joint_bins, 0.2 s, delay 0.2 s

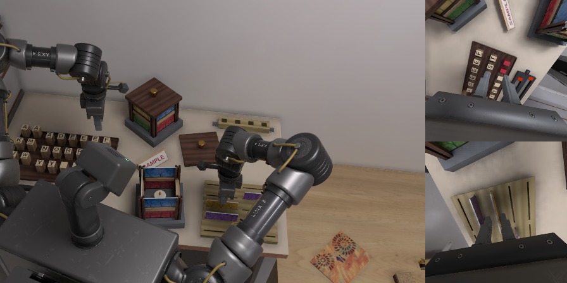R joints 118 23 -127 115 -56 13 -110, 481 -192 63, 0 0 -100, 95 31 0, 20. L joints 132 31 -120 110 -72 31 100, 490 249 201, 0 0 -100, -90 -43 0, 28. Torso joints 720. Base. Camera -323 -337 1266, 63 16 -76, 35 -93 10

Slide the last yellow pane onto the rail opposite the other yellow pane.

118 130 132 126 124 120 126 46 128 128 128 128 128 128 128 64 128 128 128 128
